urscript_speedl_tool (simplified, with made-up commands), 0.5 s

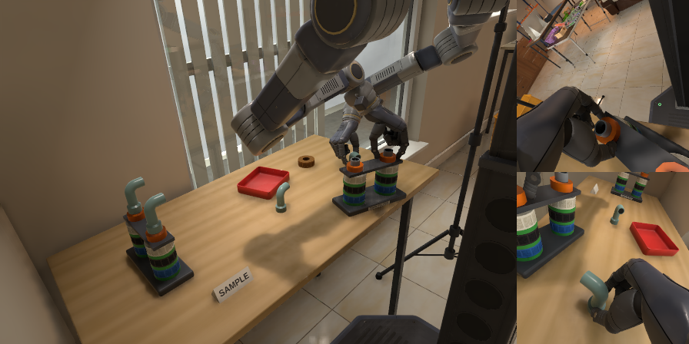R 258 505 977, 19 93 -31, -86 0 -52, 9, tips 15 30 124, 16 62 126, 7 45 63, -10 42 57, -21 41 52. L 311 402 808, 0 100 0, -99 0 17, 23, tips 15 -20 124, 15 -72 125, 6 -44 73, -10 -40 65, -21 -39 59. Base. Camera 534, -4 46 89, 100 9 0

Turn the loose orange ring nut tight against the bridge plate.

right: speedl(in_tool([0.000, 0.000, 0.000, 0.00, 0.00, 0.00]), a=5)
right: rq_move(255)
right: set_thumb([0.000, 0.000, 0.000])
right: set_index([0.000, 0.000, 0.000])
right: set_middle([0.000, 0.000, 0.000])
right: set_ring([0.000, 0.000, 0.000])
right: set_little([0.000, 0.000, 0.000])
left: speedl(in_tool([0.001, 0.000, 0.011, 0.00, 0.00, 0.00]), a=5)
left: rq_move(240)
left: set_thumb([0.006, -0.034, -0.012])
left: set_index([0.005, 0.031, -0.013])
left: set_middle([0.000, 0.000, -0.008])
left: set_ring([0.000, 0.000, -0.007])
left: set_little([0.001, 0.000, -0.006])
set_base([0.000, 0.000, 0.000])
